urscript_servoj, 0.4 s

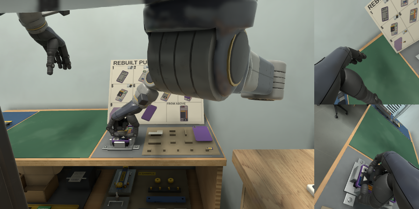R joints 36 74 -95 89 99 -52 -40, 454 -13 30, -1 5 -100, 8 100 5, 15, tips 17 26 107, 18 67 108, 6 44 69, -10 42 60, -21 40 55. L joints 52 99 -64 107 76 -91 53, 489 190 271, 0 0 -100, -100 0 0, 96, tips 15 12 123, 21 -106 124, 4 -106 125, -13 -107 122, -28 -104 102. Torso joints 580. Base. Camera -192 -174 362, 95 6 -31, 5 -100 -3
servoj([0.6204, 1.2890, -1.6630, 1.5541, 1.7256, -0.9068, -0.6975]) # right
rq_move(216) # right
set_thumb([0.017, 0.026, 0.107]) # right
set_index([0.018, 0.067, 0.108]) # right
set_middle([0.006, 0.044, 0.069]) # right
set_ring([-0.010, 0.042, 0.060]) # right
set_little([-0.021, 0.040, 0.055]) # right
servoj([0.9140, 1.7240, -1.1183, 1.8644, 1.3185, -1.5837, 0.9311]) # left
rq_move(0) # left
set_thumb([0.015, 0.012, 0.123]) # left
set_index([0.021, -0.106, 0.124]) # left
set_middle([0.004, -0.106, 0.125]) # left
set_ring([-0.013, -0.107, 0.122]) # left
set_little([-0.028, -0.104, 0.102]) # left
set_torso([0.580])
set_base([0.000, 0.000, 0.0000])

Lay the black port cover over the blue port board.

servoj([0.6323, 1.2841, -1.6678, 1.5632, 1.7211, -0.9054, -0.6990]) # right
rq_move(255) # right
set_thumb([0.017, 0.028, 0.106]) # right
set_index([0.018, 0.063, 0.106]) # right
set_middle([0.006, 0.044, 0.068]) # right
set_little([-0.021, 0.041, 0.054]) # right
set_base([0.000, 0.000, 0.0001])
